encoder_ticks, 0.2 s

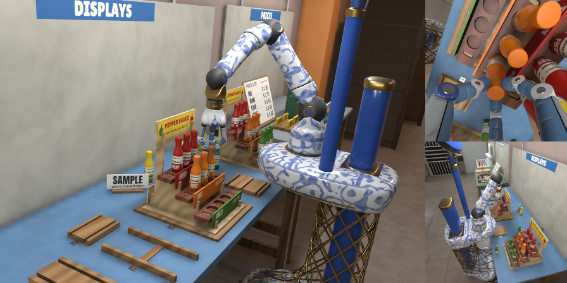R joints -4 32 59 112 -34 56 79, 322 316 236, -1 -1 -100, 100 1 -1, 18, tips 0 -17 146, 14 8 146, -16 9 146. Torso joints 593. Base. Camera -299 1527 715, 43 -84 -32, -87 -48 9
2004,2413,2721,3325,1666,2682,2944,18,0,-17,146,14,8,146,-16,9,146,593,0,0,2048

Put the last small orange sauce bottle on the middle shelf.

1998,2418,2711,3333,1657,2669,2950,3,0,-5,141,-1,0,138,-1,-1,138,593,0,0,2048
